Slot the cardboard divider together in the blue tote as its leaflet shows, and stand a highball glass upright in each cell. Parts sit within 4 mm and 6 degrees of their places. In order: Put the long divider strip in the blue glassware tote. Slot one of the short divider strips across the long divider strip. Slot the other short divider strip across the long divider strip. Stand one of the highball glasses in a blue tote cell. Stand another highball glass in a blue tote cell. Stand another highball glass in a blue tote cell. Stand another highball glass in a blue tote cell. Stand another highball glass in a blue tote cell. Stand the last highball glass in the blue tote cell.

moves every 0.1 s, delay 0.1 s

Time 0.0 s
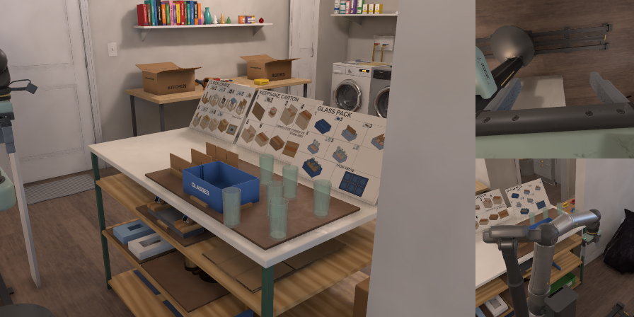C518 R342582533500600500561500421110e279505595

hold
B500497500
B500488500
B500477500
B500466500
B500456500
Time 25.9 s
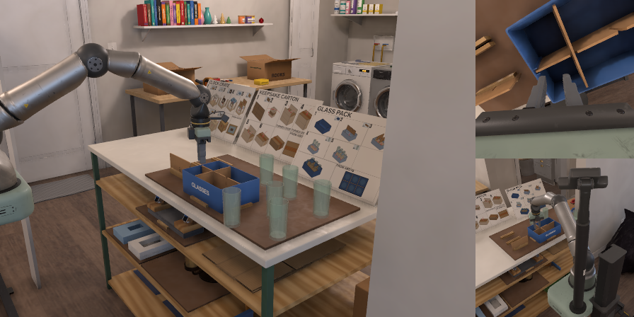C518 R467621615500600500524500403025e394528574

R484500523500518500500
R483500524500518500500
R484500523500519500500
R484499523500519500500
R484500523500518500500
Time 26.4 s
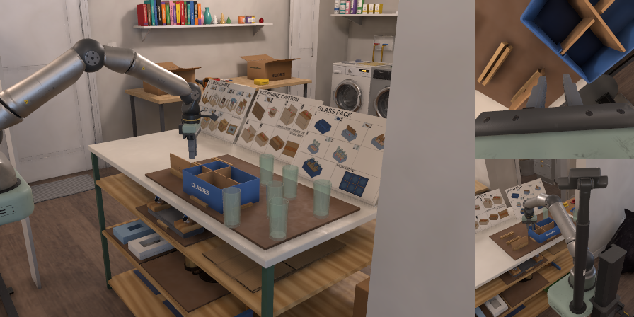C518 R458621627500600500488500401025e388525583

R483500524500518500500
R484500523500519500500
R484500523500519500500
R484500522500519500500
R484500523500518500500
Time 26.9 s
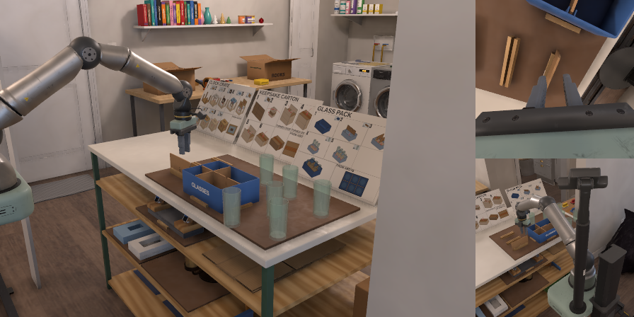C518 R448621640500600500454500411025e382524591

R484500523500518500500
R484501523500519500500
R487505518500518500500e495503510
R492511512500516500500e498506508
R496511506500512500500
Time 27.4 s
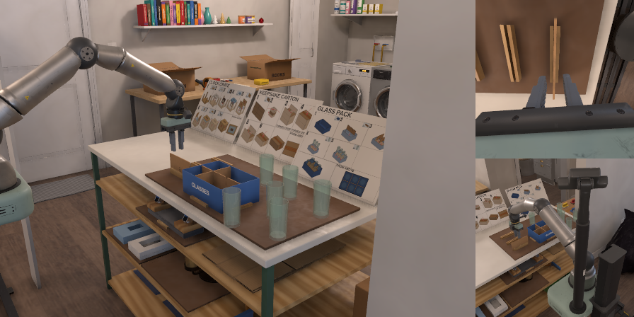C518 R440622652500600500426500433025e377525599

R498505503
hold
hold
hold
R499509501500501500495
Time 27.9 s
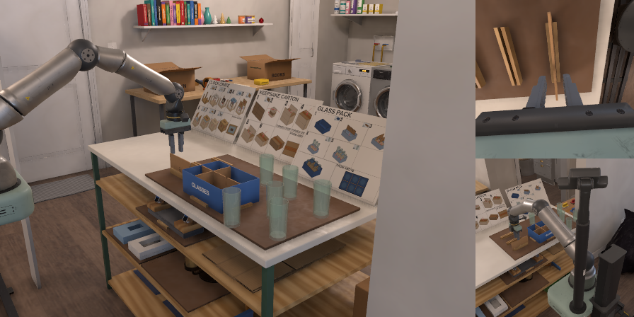C518 R440625653500600500421500438025e377527601

R500518501500501500490
R500522501
R500519500
R500511499
hold
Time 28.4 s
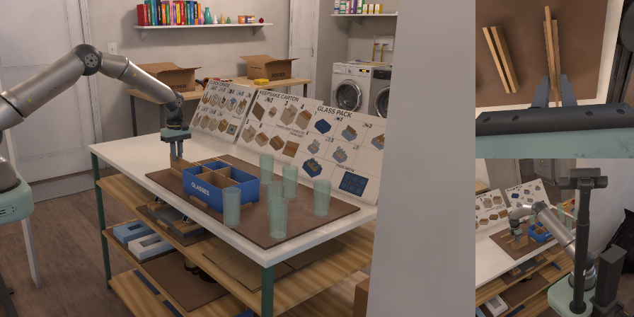C518 R440634653500600500421499439015e378531603

R500499500
R500500501501500500484
hold
R500500500500500500500
hold
hold
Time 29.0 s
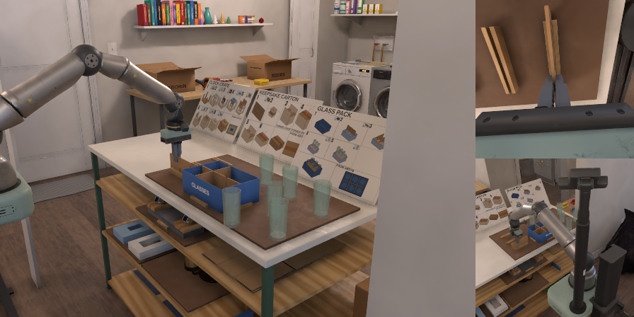C518 R440634653500600500421500439002e379531603

hold
R500488500
R500475499500499500500
R501467498500493500500
R502466497500487500500
R504468494500484500500
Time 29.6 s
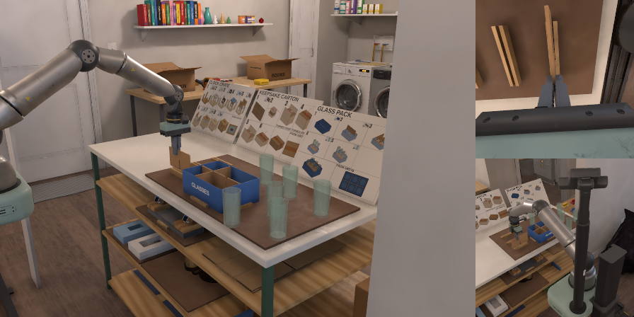C518 R440627653500600500422500438002e377526601

R507471491500483500500
R510477486500483500500
R513483482500483500500
R516488478500483500500
R519492474499483500500
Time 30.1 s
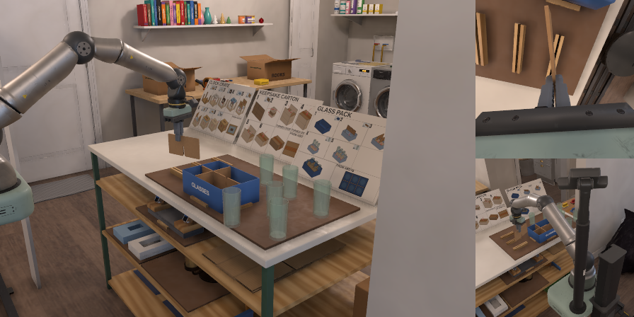C518 R444610646500600501448501415002e378520593

R521495471500482501500
R522497469500482501500
R523499467500483500500
R522499469500483500500
R522498468500483500500
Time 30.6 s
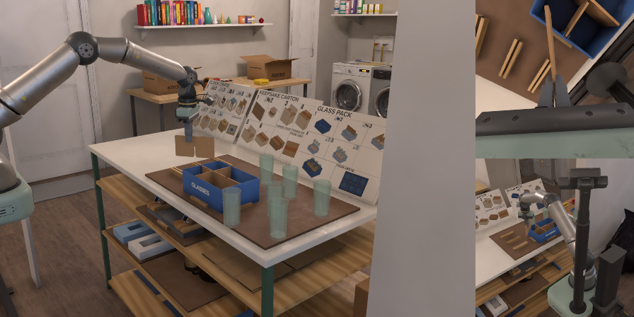C518 R456608630499600500479500402002e384520584

R522499468500483499500
R523499468500482499500
R523498469500482500500
R523499469500483500500
R522498468500483500500
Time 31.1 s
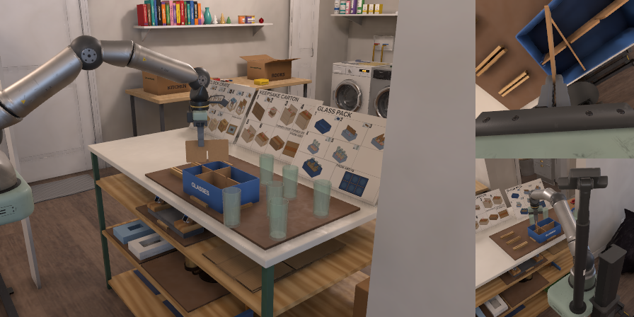C518 R469607613500600500513500401002e391524574

R522498468500482500500
R523499468500482500500
R523499468500483500500
R521500470500483500500
R515507479500485499500
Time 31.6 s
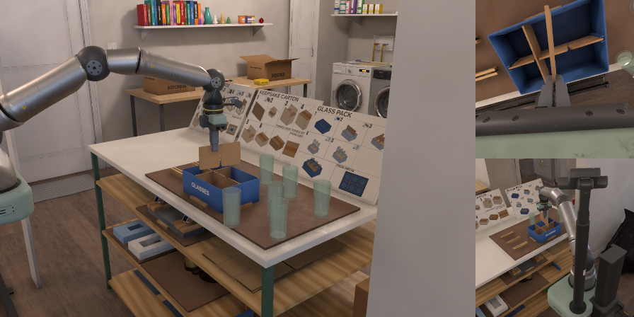C518 R481606595499600500545501411002e398531565

R509512488500488499500
R504509495499493500500
hold
R500500500500500500500
hold
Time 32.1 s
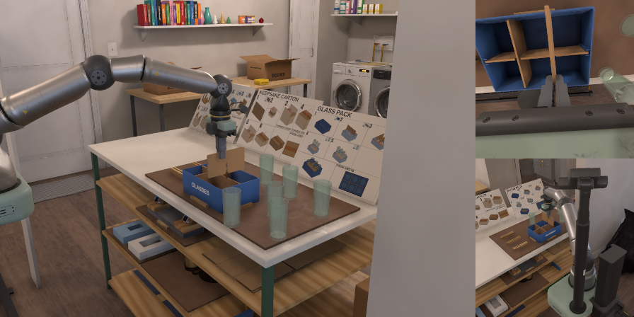C518 R486609588500600500561500421002e401536562

R499501500
R499507501
R500513501
R500518500500499500500
R500521500e504507496
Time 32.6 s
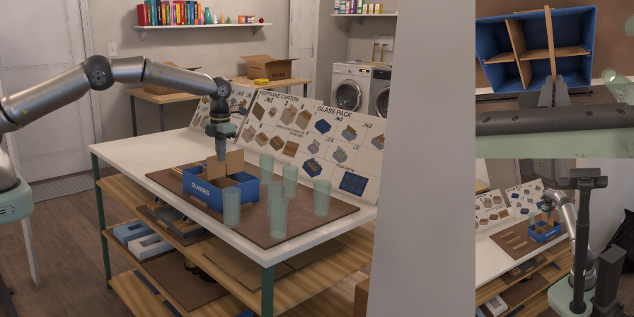C518 R486612589500600500561500421002e401536562

R500524500
R500527500
R500527500
R500527500
R500522500
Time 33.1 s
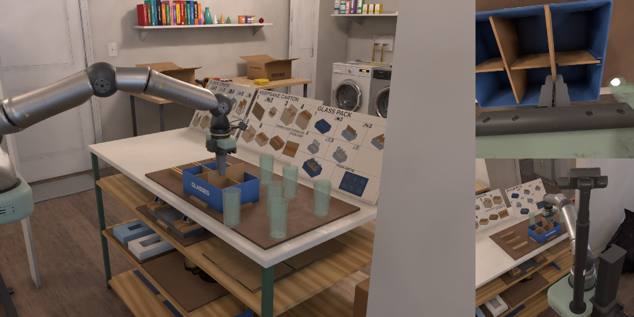C518 R486626589500600500561500421002e404541561

R500515500
R500507500
R500502500
hold
hold
R500500500500500500523
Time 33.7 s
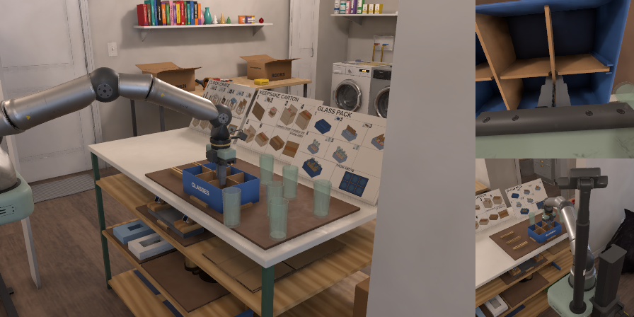C518 R486633589500600500561500421002e405544562

hold
hold
hold
R500498500
R500487500
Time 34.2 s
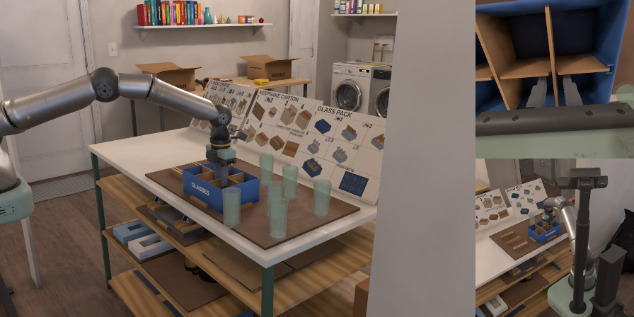C518 R486633589500600500561500421025e405544562

R500474501501502499511
R495462504502508498500
R488457509502513496529
R477461517502516495500
R470471522502516495511
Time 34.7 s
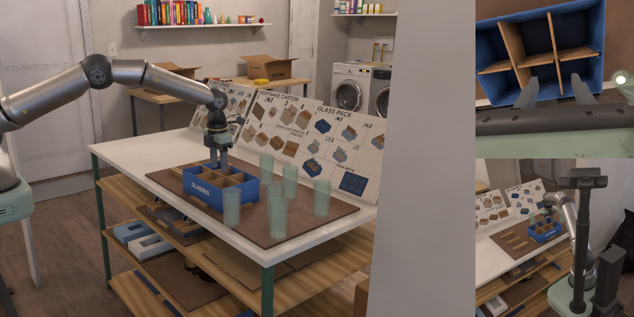C518 R483618591504600502552500415065e399532561

R474488519502514496500
R484501512502511497500
R493505506501506498500
hold
hold
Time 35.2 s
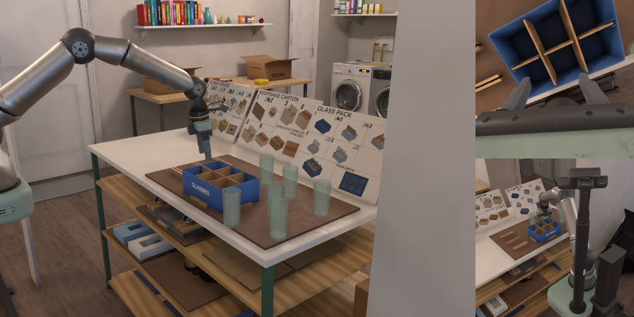C518 R472611599512599504531500405076e389517564

hold
B500498500
B500491500
B499481500
B499470500
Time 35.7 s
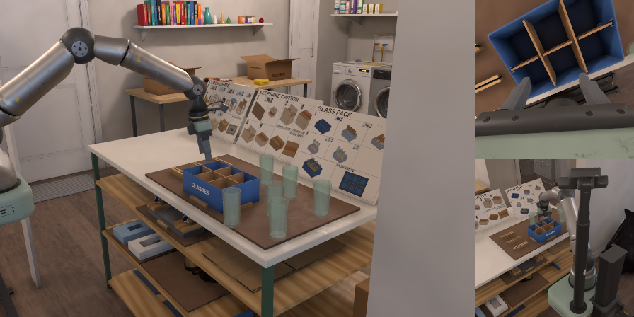C518 R473611598512599504532500405076e390517563

B500460500
B500452500
B500445500
B500440500
B500437500
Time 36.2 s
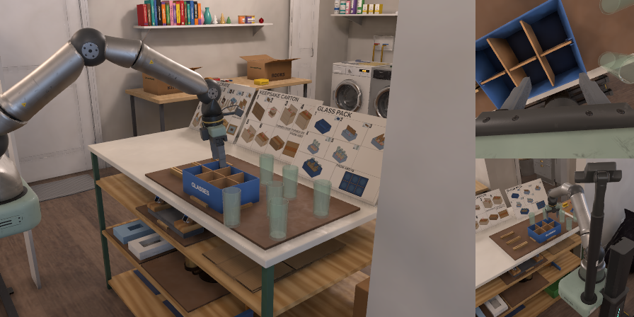C518 R487611579512599504532500405076e404517545

B500435500
B500434499
B499435499
B499438500
B501443500
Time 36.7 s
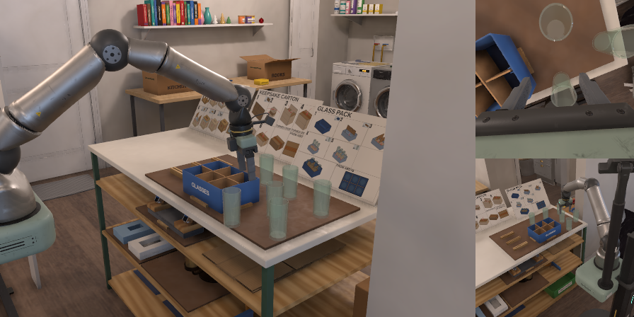C518 R509611550512599504531500405076e426517516

B500448500
B499455500
R499498500500501500500 B500464500
B500474500
R499500501500500500500 B500484500
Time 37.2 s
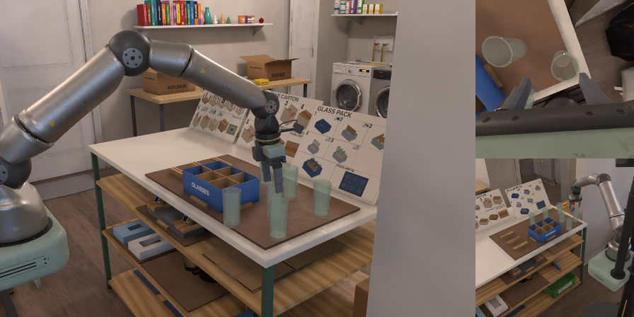C518 R526611529512599504531500405076e442517495

hold
hold
hold
hold
hold
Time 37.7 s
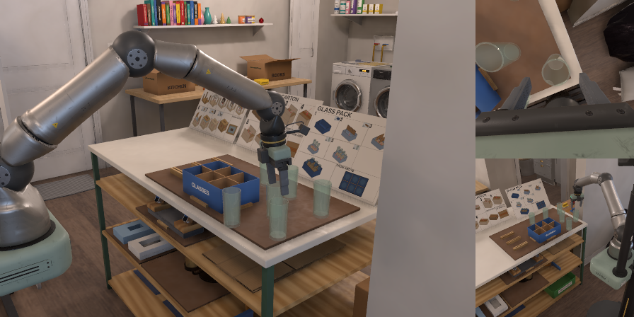C518 R528611526512599504531500405076e445517492

hold
R501517499
R502533499500499500500
R502533500
R500524500
